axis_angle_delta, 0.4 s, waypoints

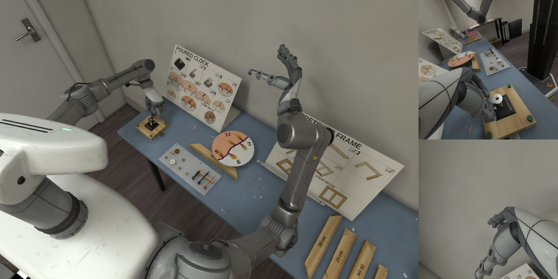R 657 -151 563, 35 92 17, 92 -37 10, 104, tips 9 -10 133, 25 112 135, 7 113 135, -11 113 131. L 623 349 73, -29 4 -96, 16 99 -1, 3, tips 17 -37 122, 19 -65 124, 7 -47 72, -11 -45 65. Base. Camera 65 -276 1004, 50 27 -82, 47 -88 -1

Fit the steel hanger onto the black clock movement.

right position: 0.0 0.0 0.0
left position: -0.3 0.1 -2.2; rotation: 0.04 -0.05 1.00 1.1; gripper: 0.0; thumb: 0.1 -0.3 -0.1; index: 0.1 0.3 -0.2; middle: 0.0 0.0 0.0; ring: 0.0 0.0 0.0
base: 0.0 0.1 0.0
